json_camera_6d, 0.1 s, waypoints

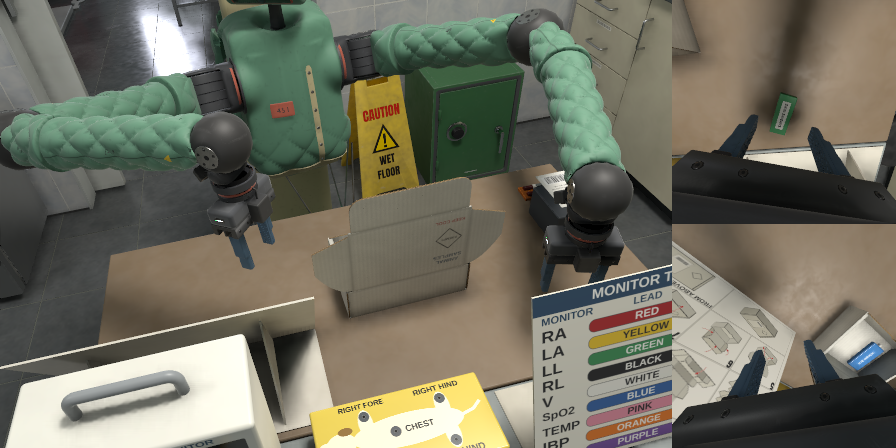R -132 43 901, 16 77 62, 44 -61 65, 55. L 410 106 938, 8 74 67, 99 1 -12, 70. Base. Camera 832, -8 -74 -67
{"right": {"position": [-0.132, 0.043, 0.901], "rotation": [-0.882, -0.169, 0.440, 0.443, -0.615, 0.652], "gripper": 0.055}, "left": {"position": [0.410, 0.106, 0.938], "rotation": [0.097, -0.675, 0.732, 0.992, 0.009, -0.123], "gripper": 0.070}, "base": [0.000, 0.000, 0.000]}

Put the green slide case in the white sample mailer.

{"right": {"position": [-0.132, 0.042, 0.901], "rotation": [-0.882, -0.169, 0.440, 0.443, -0.615, 0.653], "gripper": 0.055}, "left": {"position": [0.410, 0.122, 0.938], "rotation": [0.146, -0.669, 0.729, 0.986, 0.038, -0.164], "gripper": 0.070}, "base": [0.000, 0.000, 0.000]}
